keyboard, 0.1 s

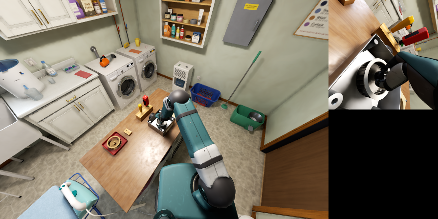R -28 880 577, 24 96 13, -67 7 74, 11, tips 15 27 124, 15 64 125, 6 43 69. Base. Camera 955, 0 78 63, 100 0 0

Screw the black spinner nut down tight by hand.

> d1 k2 e9 j5 x11 thumb 0 -2 1 index 0 2 2 middle 0 0 -1
